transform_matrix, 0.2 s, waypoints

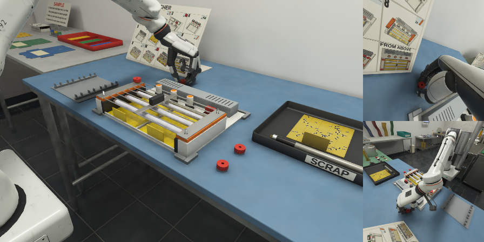R 807 137 21, -1 -1 -100, 77 -64 0, 18, tips 21 47 176, 34 87 178, 8 85 177, -14 57 89, -30 57 80. Base. Camera 77 -471 380, 66 55 -50, 65 -76 1
matrix: 0.642 0.767 -0.010 0.807 0.766 -0.642 -0.010 0.137 -0.014 -0.001 -1.000 0.021; gripper: 0.018; thumb: 0.021 0.047 0.176; index: 0.034 0.087 0.178; middle: 0.008 0.085 0.177; ring: -0.014 0.057 0.089; little: -0.030 0.057 0.080
base: 0.000 0.000 0.000

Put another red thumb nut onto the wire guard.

matrix: 0.642 0.767 -0.010 0.807 0.767 -0.642 -0.010 0.137 -0.014 -0.001 -1.000 0.021; gripper: 0.002; thumb: 0.022 0.059 0.173; index: 0.033 0.081 0.176; middle: 0.008 0.079 0.175; ring: -0.014 0.058 0.085; little: -0.029 0.058 0.077
